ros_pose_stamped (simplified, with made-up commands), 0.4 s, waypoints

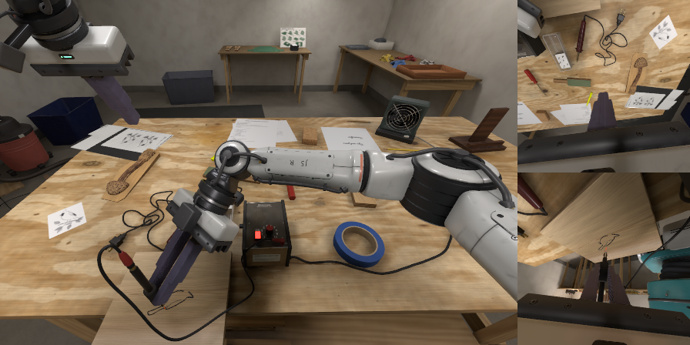R 306 171 90, -57 51 -64, -67 -74 0, 18. L 564 264 289, 43 1 -90, -2 100 0, 0. Base. Head 0 39. Camera 156 0 471, 78 0 -63, 0 -100 0
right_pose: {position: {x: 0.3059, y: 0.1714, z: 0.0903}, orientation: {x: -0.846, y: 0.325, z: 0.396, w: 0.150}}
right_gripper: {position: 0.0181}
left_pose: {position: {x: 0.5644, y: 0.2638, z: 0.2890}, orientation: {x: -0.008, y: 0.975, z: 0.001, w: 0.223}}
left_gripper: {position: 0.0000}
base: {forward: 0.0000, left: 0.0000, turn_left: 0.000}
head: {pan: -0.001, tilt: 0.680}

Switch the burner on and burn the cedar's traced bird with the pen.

right_pose: {position: {x: 0.3061, y: 0.1713, z: 0.0835}, orientation: {x: -0.846, y: 0.325, z: 0.396, w: 0.150}}
right_gripper: {position: 0.0000}
left_pose: {position: {x: 0.5644, y: 0.2638, z: 0.2889}, orientation: {x: -0.008, y: 0.975, z: 0.001, w: 0.223}}
left_gripper: {position: 0.0002}
head: {pan: 0.000, tilt: 0.679}
